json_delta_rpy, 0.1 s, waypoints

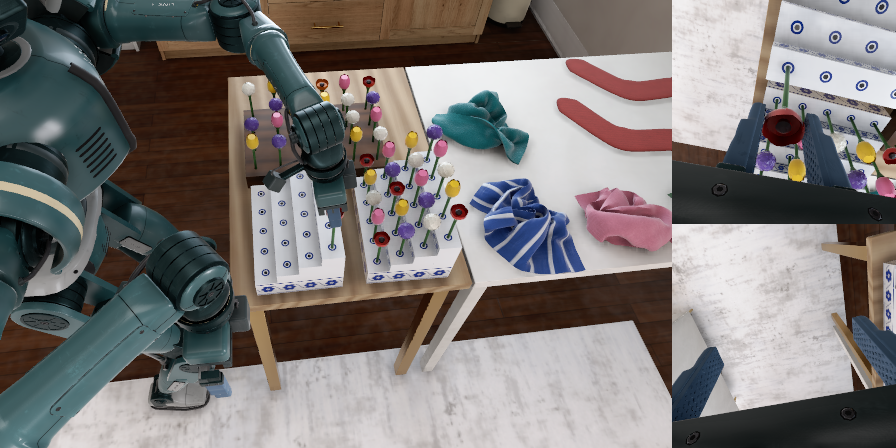R 314 -363 318, 0 0 -100, 0 100 0, 110. L 494 -114 251, 13 -1 -99, -2 100 -1, 32. Base. Camera 418 -599 945, 9 55 -83, 99 -11 3

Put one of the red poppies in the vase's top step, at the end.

{"right": {"position": {"x": 0.0, "y": 0.1, "z": 0.0}}, "left": {"position": {"x": 1.0, "y": 0.5, "z": -5.0}, "rotation": {"roll": 0.2, "pitch": -0.4, "yaw": 0.0}, "grip": 0.20}, "base": {"forward": 0.1, "left": -0.3, "turn_left": 0.0}}
